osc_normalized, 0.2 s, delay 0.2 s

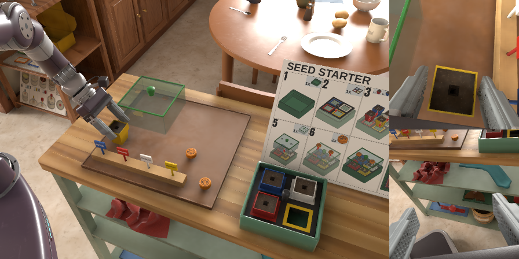R 289 -216 1024, 33 80 -50, 92 -40 -4, 94. L 327 482 906, 46 -46 -76, -71 -71 0, 65. Base. Camera 284 -286 1609, 25 66 -71, 92 -39 -4

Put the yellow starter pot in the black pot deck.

[0.000, 0.000, 0.000, 0.000, 0.000, 0.000, -1.00, 0.000, -0.002, 0.034, 0.000, 0.000, 0.000, 0.19, 0.000, 0.000, 0.000]
